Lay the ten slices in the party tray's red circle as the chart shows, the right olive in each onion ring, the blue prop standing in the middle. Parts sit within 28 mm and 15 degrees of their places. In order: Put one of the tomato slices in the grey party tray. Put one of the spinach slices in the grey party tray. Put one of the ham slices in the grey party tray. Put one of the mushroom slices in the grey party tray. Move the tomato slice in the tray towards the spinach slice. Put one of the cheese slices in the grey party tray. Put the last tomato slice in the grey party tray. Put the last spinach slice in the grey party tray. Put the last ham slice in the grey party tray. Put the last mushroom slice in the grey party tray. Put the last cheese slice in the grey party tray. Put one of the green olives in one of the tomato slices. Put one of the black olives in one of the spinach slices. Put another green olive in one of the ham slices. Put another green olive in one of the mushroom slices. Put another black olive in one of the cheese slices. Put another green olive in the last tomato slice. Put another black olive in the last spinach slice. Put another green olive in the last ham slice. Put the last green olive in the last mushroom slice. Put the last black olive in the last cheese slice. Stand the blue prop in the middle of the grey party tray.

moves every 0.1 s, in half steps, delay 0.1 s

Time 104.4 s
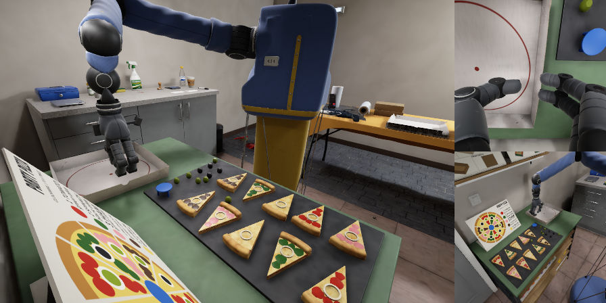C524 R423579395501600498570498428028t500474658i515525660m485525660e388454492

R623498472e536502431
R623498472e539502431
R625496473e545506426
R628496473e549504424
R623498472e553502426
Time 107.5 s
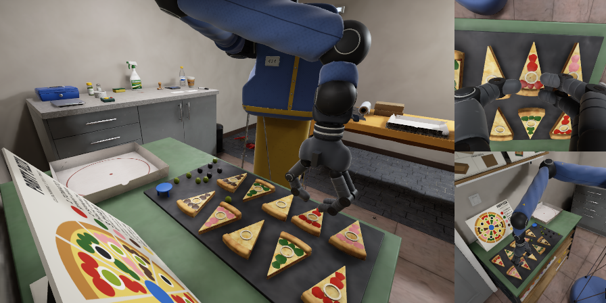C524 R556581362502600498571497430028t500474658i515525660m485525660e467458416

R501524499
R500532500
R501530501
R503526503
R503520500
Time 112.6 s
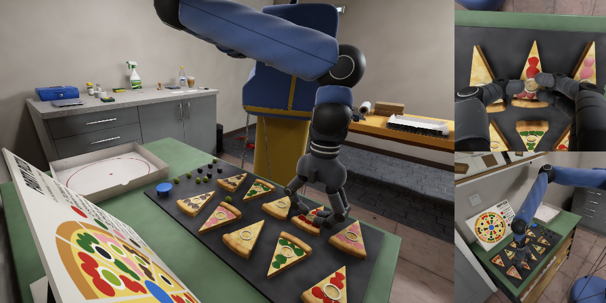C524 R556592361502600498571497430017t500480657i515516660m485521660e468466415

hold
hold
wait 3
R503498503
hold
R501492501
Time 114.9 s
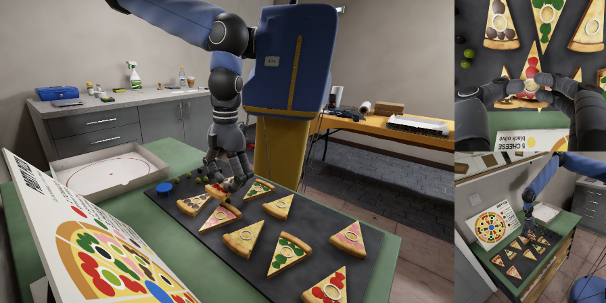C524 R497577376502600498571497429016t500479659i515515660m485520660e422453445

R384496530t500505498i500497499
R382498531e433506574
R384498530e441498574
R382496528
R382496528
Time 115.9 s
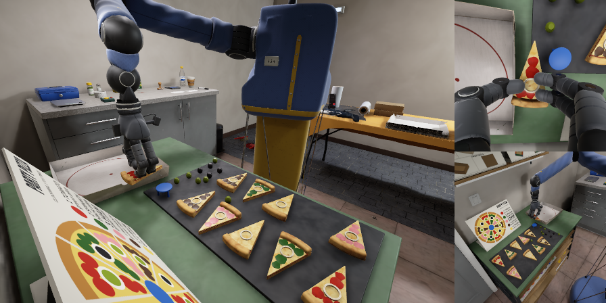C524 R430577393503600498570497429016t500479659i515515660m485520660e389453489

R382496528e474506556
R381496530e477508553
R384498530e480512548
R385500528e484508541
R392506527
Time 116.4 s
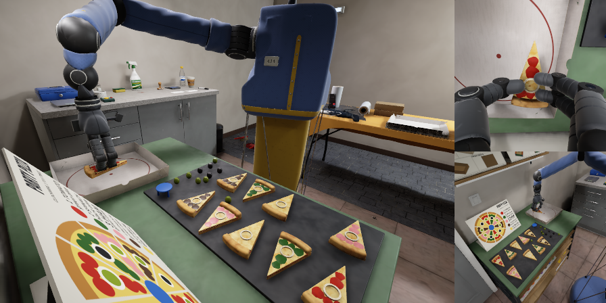C524 R401578400503600498570497429016t500479659i515515660m485520660e384454502

R409514524
R432526519t500504498
R460532511
R483526505m500495498
R499510501
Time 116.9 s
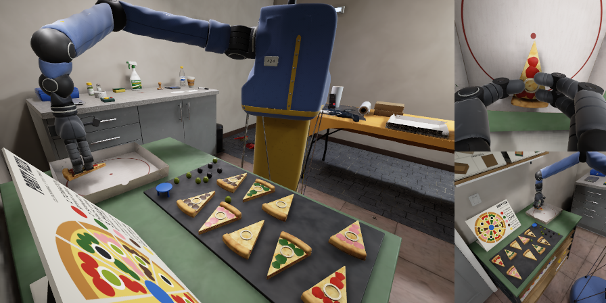C524 R382584405503600498570497429016t500479659i515515660m485520660e381458509

Rt500503498i500498499m500496499
R504496501
hold
R504502501
R507510501
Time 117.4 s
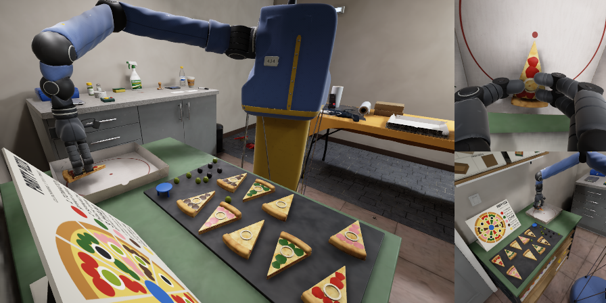C524 R382585405502600498570497429016t500479659i515515660m485520661e381459509

R508518503
R506522503e503508486
R504522501e503510486
R503518500
R501512501
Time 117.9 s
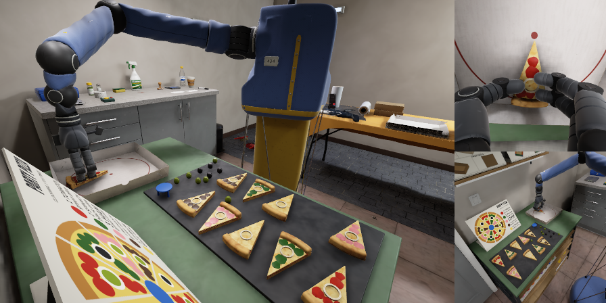C524 R383591405502600498570497429016t500479659i515515660m485520661e381461507

hold
hold
R503498503
hold
hold
R501500501
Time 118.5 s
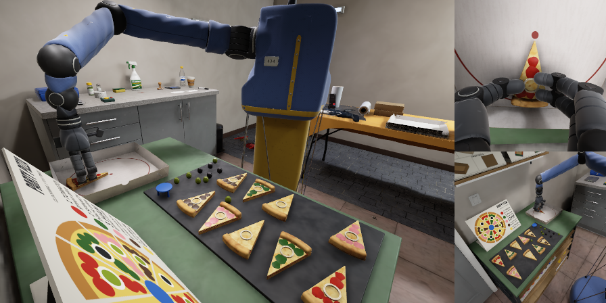C524 R383593405502600498570497429015t500479658i515515660m485520661e381462507

hold
hold
R503500500
hold
Rt500504499i500497499m500496498
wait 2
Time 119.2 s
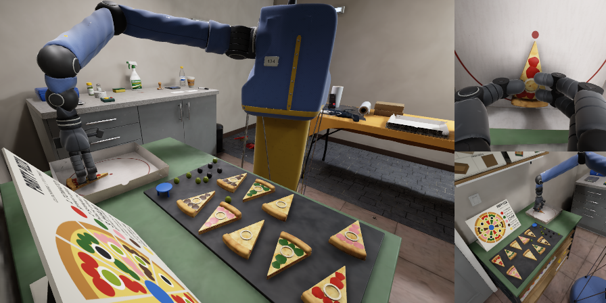C524 R383593405502600498570497429015t500480658i515515660m485519661e381462507

R506498503489500511500t500502499i500498499m500498499e487526532
R507496504477502522500t500499500i500501500m500500501
R506494509471502528500t500498500i500502500m500502500
R506494506473500527500t500496500i500504501m500503499
R504496501493500507500t500495500i500506502m500504499
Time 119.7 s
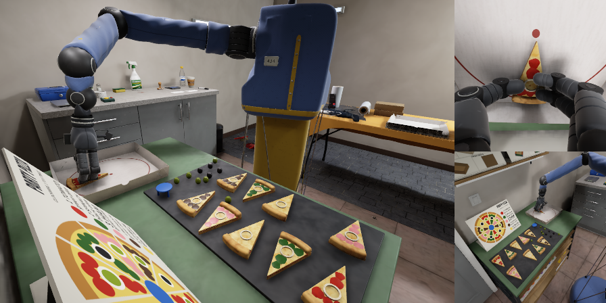C524 R383593405484597481570497429017t500478658i515514658m485521661e378466519

R503500497514500486500t500495500i500511502m500505500
R500504492526500475500i500512502m500503500
R499504496527500473500i500512502
R500500500517500483500t500499501i500510502
R501498501507500493500i500507503
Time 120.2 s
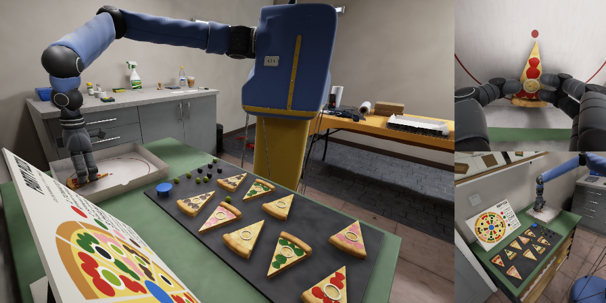C524 R383593405501600497569497428028t500474657i515526659m485524660e380466510

Ri500504502
Ri500502502
R504498501t500499501i500501501
R504488501i500500502
R504474501t500501500i500501500m500499499
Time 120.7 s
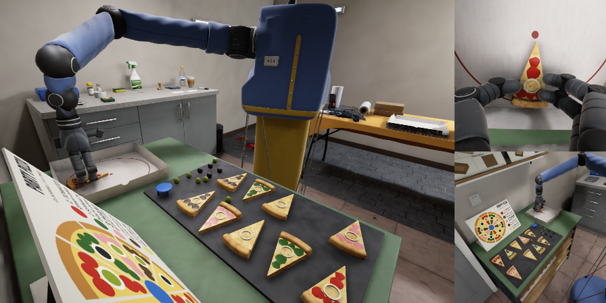C524 R383593405502600498569497428031t500474658i515529660m485525660e380466508

R511454497t500503499i500497499m500497499
R526440489t500505498i500496497
R557444475t500499500i500499499m500501500e512478472
R585458464i500498501e517478455
R604474454t500497501i500498501e523486438
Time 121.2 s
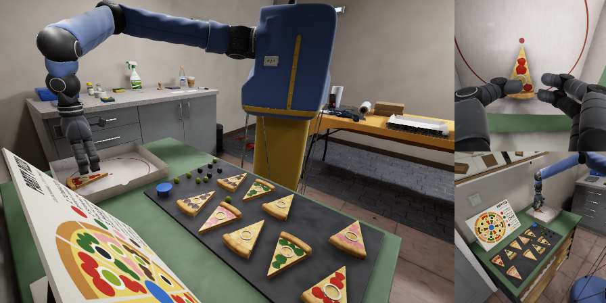C524 R391582401502600497570497428027t500476658i515527659m485523660e381461507

R608490453e525496434
R611496450500498500500i500499500e528498431
R609496452e530502428
R609496455e532504430
R611496453e535502430
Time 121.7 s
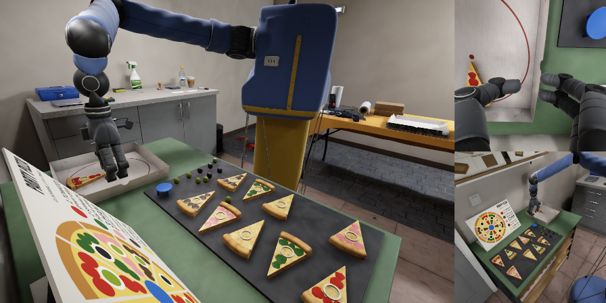C524 R419580388501600498570498429029t500474658i515525660m485525660e388458490

R609498452e539502428
R611498450500498497500e545506423
R609496452e548510423
R609496452e549506427
R611498453e556508423
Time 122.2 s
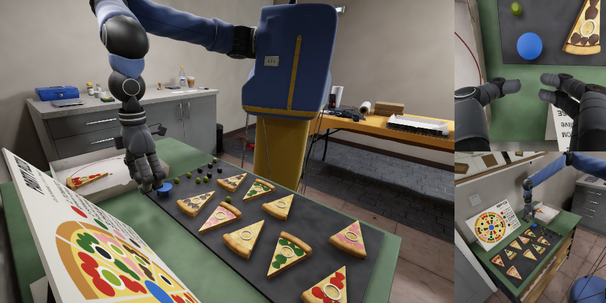C524 R447580375502600499571498429029t500474658i515525660m485525660e399458470

R611496453e557506427
R611496453e562510426
R611496453499498501500e566510427
R611496450e570508429
R612498452499498499500e574510430
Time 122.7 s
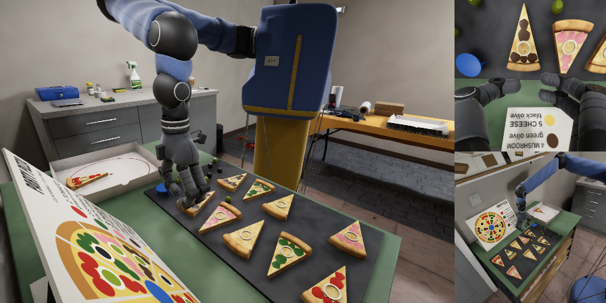C524 R478580360501600498571498430029t500474658i515525660m485525660e419459446

R609496452e577510433
R608498453e580512436
R611498453e584512437
R611496453e597488439
R609496452499498501500e605480442
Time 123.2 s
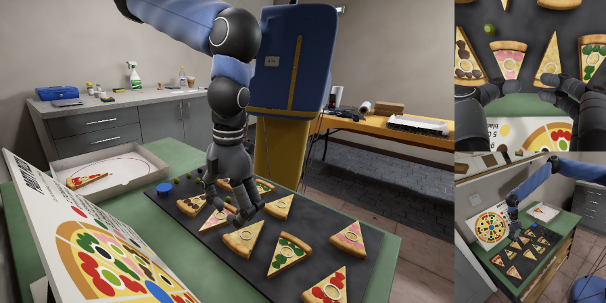C524 R504580348502600499571498430029t500474658i515525660m485525660e436460432

R609496452e600498447
R598504460e584516457
R582510464e578520463
R560518475
R541520485
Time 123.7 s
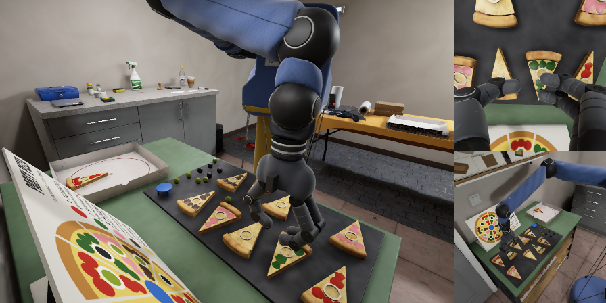C524 R529582336501600499572498431029t500474658i515525660m485525660e461459418

R518512493
R509502497
R501498501499498499500
hold
hold
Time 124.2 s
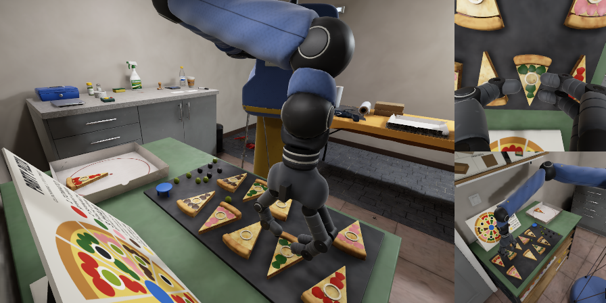C524 R532584335502600498573497431029t500474658i515525660m485525660e466461416

R503506500
R501516499
R501522499
R501522499
R501522501
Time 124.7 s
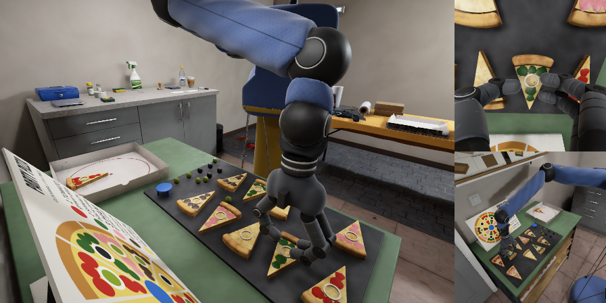C524 R532588334502600498573497431029t500474658i515525660m485525660e466464416

R501518501499498501500
R501510501
hold
hold
Rt500508500i500495500m500492500
Rt500510500m500490500
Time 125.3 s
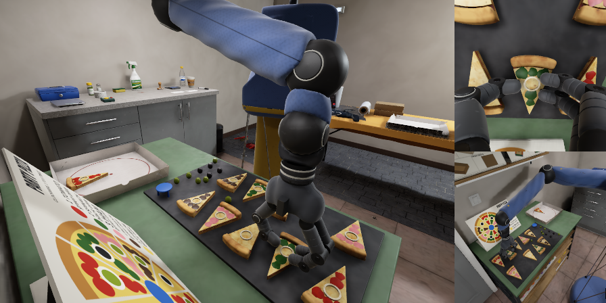C524 R532591334502600498573497432029t500474658i515525660m485525660e467466415

Rt500504500i500495500m500495500
Rt500501501i500495500m500501500
Rt500498499i500499499m500498498
Rt500500499i500498499m500497499
Rt500502498i500497498m500496498
Rt500502499i500498499m500497499
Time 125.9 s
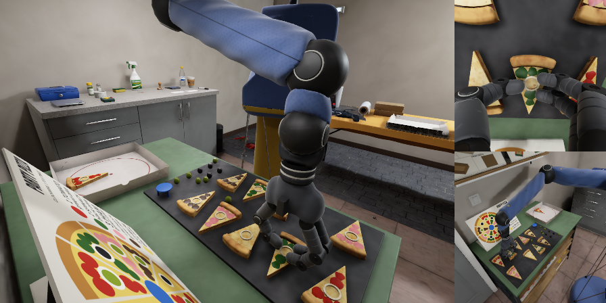C524 R532592334502600498573497432018t500479658i515520660m485519660e467466415

Rt500503499i500497499m500496499
hold
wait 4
R503498503
R503496503
R501494501
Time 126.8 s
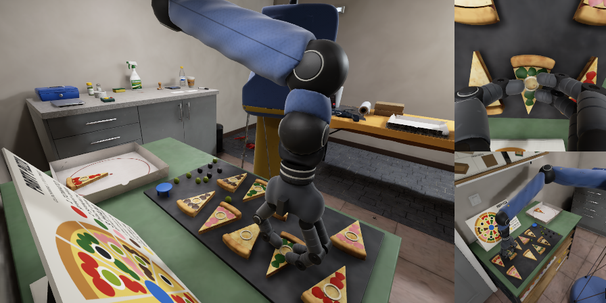C524 R532591334502600498573497432017t500479658i515519660m485518660e467466415

R501486501
R501474501e501486501
R499456504e500474503
R489442508e489468508
R459444524500490500500t500504499m500496499e457464522
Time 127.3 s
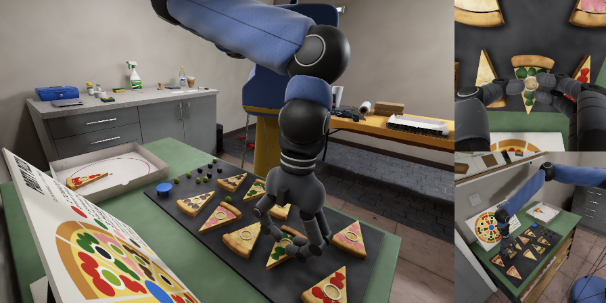C524 R531585335502600498573497432016t500479658i515519660m485518660e466463416

R429456539501480499500e435464533
R408472548501468499500
R398486553501458501500
R396496554501454501500t500504498i500497499m500495497e420474550
R395498555501452501500
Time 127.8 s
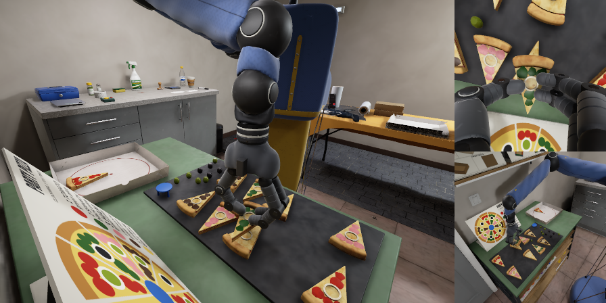C524 R510577346502600498589497454016t500480658i515519660m485517660e447453426

R398496555503452500500
R398498555503452500500e427482557
R393496554501452501500e434474559
R395496555501454501500e437480559
R398496555501454501500e441480560
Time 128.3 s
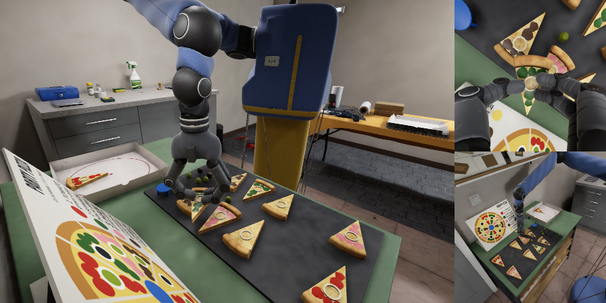C524 R482577361503600499600497497015t500480658i515518659m485517660e427445443

R396498554501454501500
R396496554501452501500e434510564
R395496555501452501500e433520566
R398498555501454501500e431530570
R398498555501454501500e438524571
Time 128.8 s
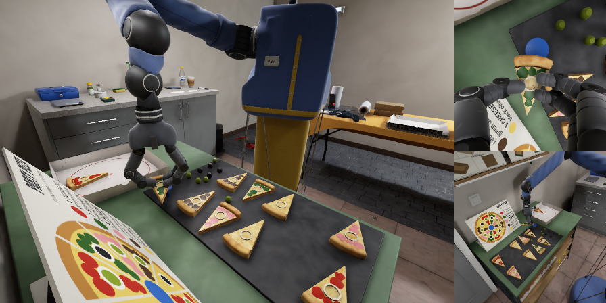C524 R453577375503600501592497539015t500480658i515518659m485517660e409443462

R398498555501454501500e447512572
R396496554501452501500e447524572
R398496553500452503500e451524570
R395498555500452503500t500504498i500498501e458510572
R395496555501452501500
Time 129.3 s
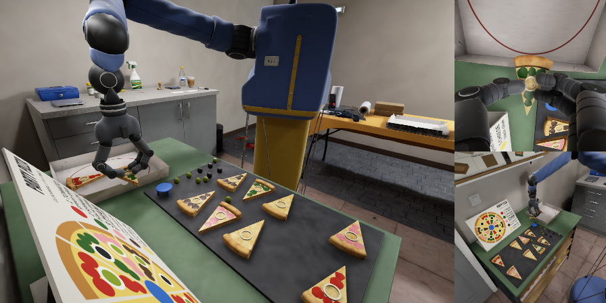C524 R425578390502600501567497575014t500480658i515518659m485517660e394448482

R399494554501454501500e464522566
R396496554501454501500e464526569
R396500557501454501500e472514563
R395500555500452503500e478504558
R399502554500452503500t500505498i500497498m500496499
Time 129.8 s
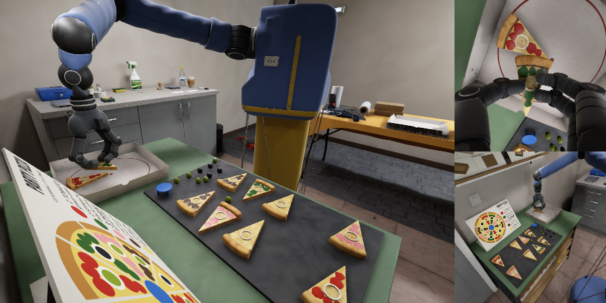C524 R397578405502600502529497596014t500481658i515518661m485516659e385451502

R413510549500452503500e480526548
R427522540501454501500e483538534
R452532528501462501500
R476532512500474503500
R494520506500486503500
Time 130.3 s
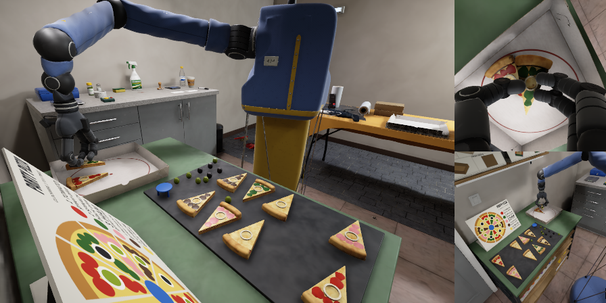C524 R378584415501600503490497599014t500481659i515518661m485516660e380456514

hold
hold
hold
hold
hold
hold
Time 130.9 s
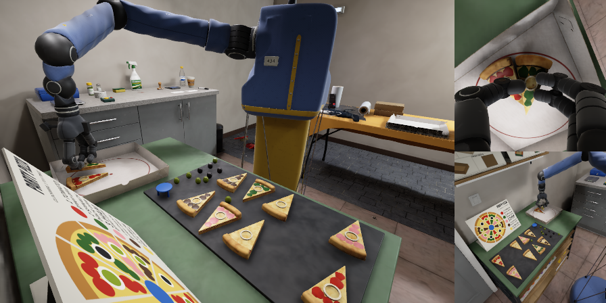C524 R377586415500600503486497599014t500481658i515518661m485516660e380457514

R503496500
hold
R503496500
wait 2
R504506501500498500500
R507516501500496500500e497526494
R506522503500492500500e496534496
R503524503499490501500e497528494
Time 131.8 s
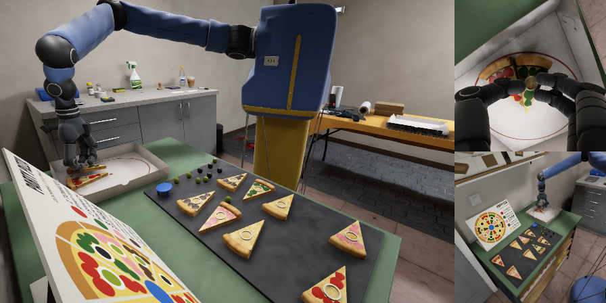C524 R378588415500600503485497599014t500481658i515518661m485516660e380458513

R503520503499492501500e499522493
R504516501500494500500
R503508500
R503502500
hold
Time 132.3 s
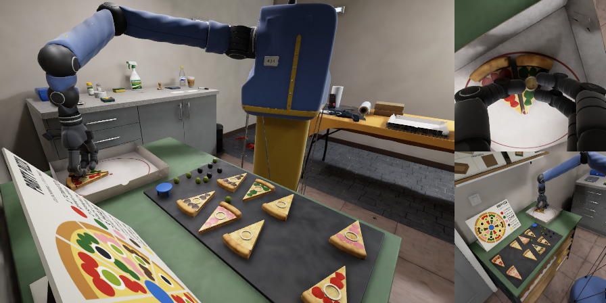C524 R378593415500600503479497598013t500481658i515518660m485516660e379462513

hold
R504500501497500517500t500502499i500498499m500498499
R507496501493500532500t500499500i500500501m500501500
R511494503491500540500t500498500i500502500m500503501e497512506
R510492502490500535500t500496501i500503500m500505502e497522500
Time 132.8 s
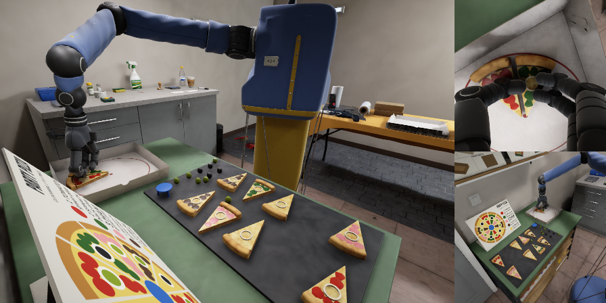C524 R377593415489599501479497598012t500482658i515518661m485515659e379462513

R504496501498500510500t500495500i500504499m500507502
R499500501504500482500t500493501i500506498m500511503
R496504501507500465500t500495500m500511503
R497502500509500463500t500497501i500503497m500511503
R500500500505500476500t500498501i500500497m500509503
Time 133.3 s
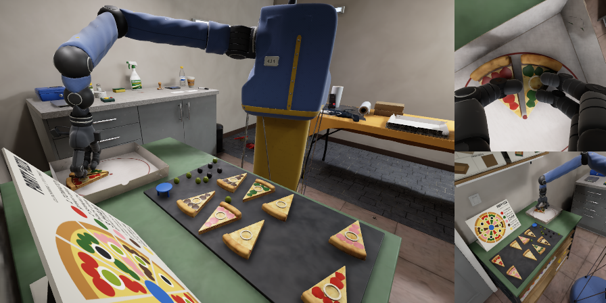C524 R378593415489599500479497598026t500475658i515527662m485521658e379465515

hold
Rt500498501i500497498m500506503
hold
R501500501i500495498
R503500500t500495501i500499498m500509504
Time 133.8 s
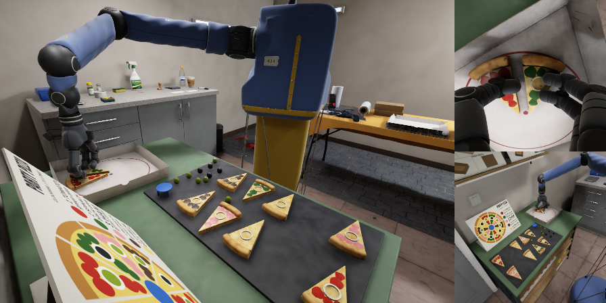C524 R378593415500600502478498598031t500473658i515529660m485526659e379466515

R506500489501500501500t500494501
R507500479501500504500m500510504
R509498480497500517500t500496501
R507496493494500531500i500497497
R508494503491500540500i500496496
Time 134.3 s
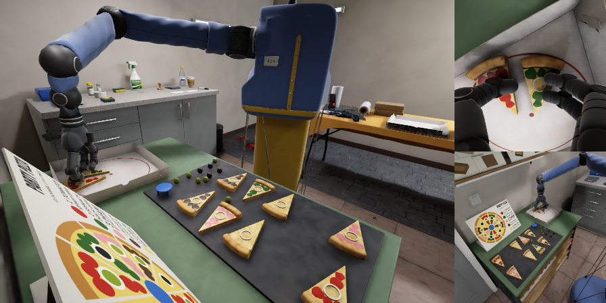C524 R378593412493600501479497598040t500469659i515531661m485531659e379466511

R508494503491500540500t500499500i500496497m500504504
R507496504494500525500t500502499i500500501m500501502
R504500501497500508500i500501502m500500502
R499502501502502487500m500499502
R496504501507500470500m500498501e499508501
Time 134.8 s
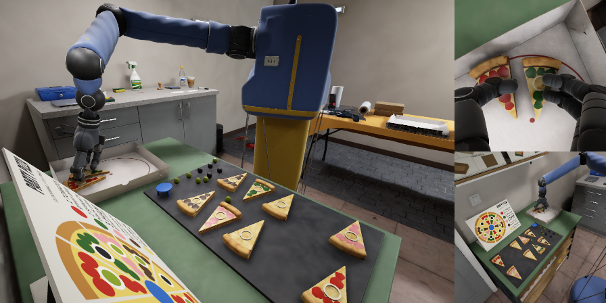C524 R379592412473596497479497598039t500469659i515528659m485532661e380464510

R496506501507500462500t500501500m500498501
R497504500506500463500m500498500
R499498501505500476500
R501490501m500498500
R503484500m500498500
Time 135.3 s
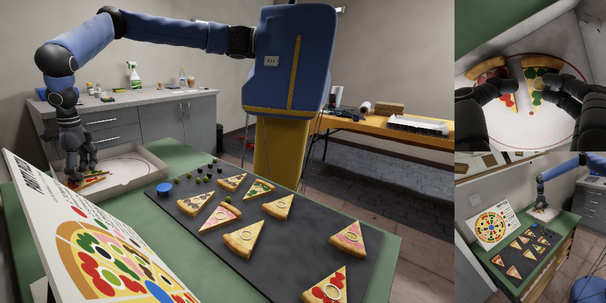C524 R378593412500600503478497598037t500470658i515529660m485530661e380466510

R504482501
Rm500499499
hold
R501496501
hold
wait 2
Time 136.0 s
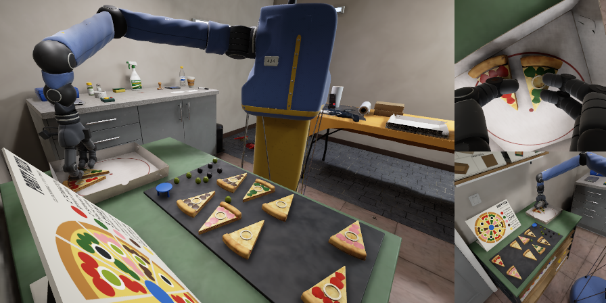C524 R378590412500600503479497598036t500470659i515529660m485528660e379465511

R503502500
R503508500
R503512500
R501510501
R503504503
Rm500501501
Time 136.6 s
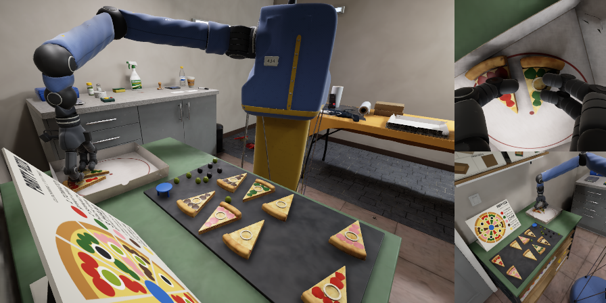C524 R378593412500600503479497598035t500470658i515528659m485528659e380466510

hold
Ri500501501
R501500504m500502501
R500500514
R497500523500500497500m500502502
R497498520504500484500i500501502
